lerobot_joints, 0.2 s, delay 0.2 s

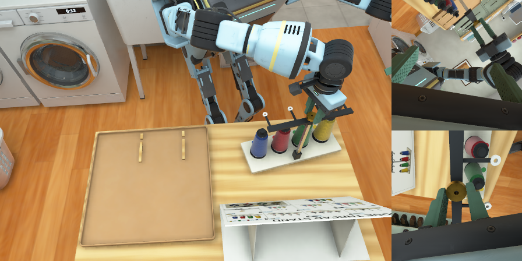R joints 150 8 -119 62 -53 87 136, 599 -78 261, 0 -2 -100, -100 3 0, 29. L joints 116 28 -56 41 134 -105 52, 616 184 317, -27 -89 -38, 50 -46 73, 110. Torso joints 381. Base. Camera 950 -582 1008, -52 21 -83, 46 89 -6
{"right_j1.pos": 149.8, "right_j2.pos": 8.0, "right_j3.pos": -118.7, "right_j4.pos": 61.6, "right_j5.pos": -52.9, "right_j6.pos": 87.0, "right_j7.pos": 136.0, "right_grip.pos": 26, "left_j1.pos": 115.9, "left_j2.pos": 27.6, "left_j3.pos": -56.5, "left_j4.pos": 41.2, "left_j5.pos": 134.2, "left_j6.pos": -104.5, "left_j7.pos": 51.9, "left_grip.pos": 100, "t1.pos": 380.6, "forward.pos": 0.0, "left.pos": 0.0, "turn_left.pos": 0.0}

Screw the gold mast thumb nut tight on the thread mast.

{"right_j1.pos": 149.6, "right_j2.pos": 8.3, "right_j3.pos": -118.4, "right_j4.pos": 61.8, "right_j5.pos": -53.5, "right_j6.pos": 86.6, "right_j7.pos": 134.1, "right_grip.pos": 38, "left_j1.pos": 115.9, "left_j2.pos": 27.6, "left_j3.pos": -56.5, "left_j4.pos": 41.1, "left_j5.pos": 134.2, "left_j6.pos": -104.5, "left_j7.pos": 51.9, "left_grip.pos": 100, "t1.pos": 380.6, "forward.pos": 0.0, "left.pos": 0.0, "turn_left.pos": 0.0}
